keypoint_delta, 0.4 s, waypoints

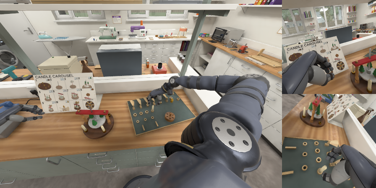R 95 537 470, -5 98 -17, -96 0 29, 35, tips 15 22 124, 24 72 125, 7 72 125, -10 40 66, -22 39 59. L -534 424 292, 53 78 34, 0 40 -91, 5, tips 15 -37 125, 21 -57 126, 4 -57 126, -12 -57 122, -28 -60 109. Base. Head -41 43. Camera 636, 0 68 73, 100 0 0

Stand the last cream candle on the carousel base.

R499528502490499501512500495t500505500i500494500m500493500r500500500l500500500 L500500500499502497499499505t500501501i500500500m500500500r500500500l500501500 B500500500 E500500
